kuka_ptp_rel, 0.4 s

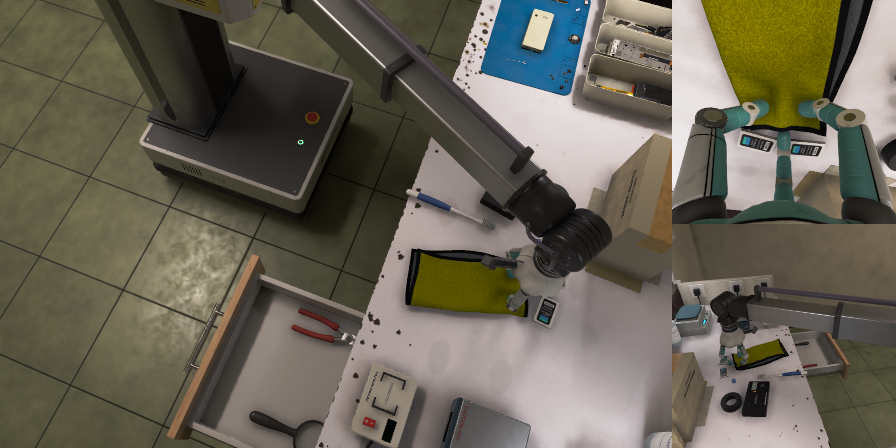R joints 30 246 246 0 -91 -105, 856 -460 277, -1 0 -100, 25 97 0, 41, tips 0 -28 145, 23 14 145, -26 15 147. Torso joints 531. Camera 636 -836 1242, -14 35 -93, 93 36 0

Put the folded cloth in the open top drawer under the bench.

PTP_REL {A1 0.01, A2 0.1, A3 0.1, A4 -0.01, A5 -0.05, A6 -0.04}
GRIP(31.4)
SET_thumb({thumb_x 0.0, thumb_y 9.5, thumb_z -0.7})
SET_index({index_x -9.2, index_y -2.4, index_z -2.2})
SET_middle({middle_x 5.9, middle_y -3.0, middle_z 0.0})
